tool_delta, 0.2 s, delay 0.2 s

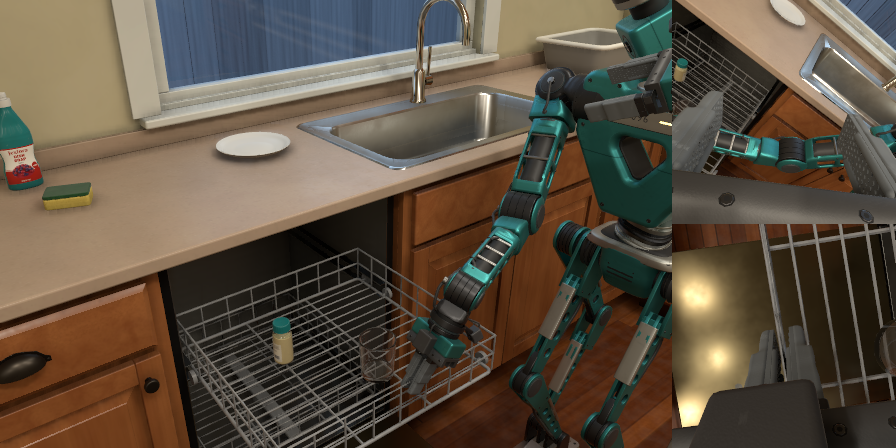R 125 779 870, -46 86 -21, -57 -10 81, 10. L 405 229 886, -65 36 67, 56 -36 74, 94. Camera 859, -1 45 90, 100 3 0

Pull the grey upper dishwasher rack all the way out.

R500476499501500500490 L500499500500500500500
